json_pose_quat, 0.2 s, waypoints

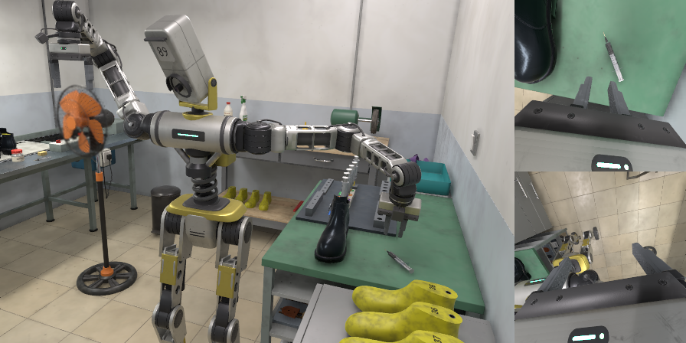R 251 -316 517, 0 0 -100, 0 -100 0, 110. L 90 669 132, -31 -3 -95, 4 100 -5, 30. Base. Camera 1253 594 624, -92 -28 -28, -31 95 4
{"right": {"position": [0.251, -0.316, 0.517], "rotation": [0.001, -1.000, 0.000, -0.001], "gripper": 0.110}, "left": {"position": [0.090, 0.669, 0.132], "rotation": [0.157, -0.024, -0.987, 0.020], "gripper": 0.030}, "base": [0.000, 0.000, 0.000]}

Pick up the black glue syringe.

{"right": {"position": [0.251, -0.316, 0.516]}, "left": {"position": [0.077, 0.681, 0.117], "rotation": [0.162, 0.056, -0.985, 0.027]}}
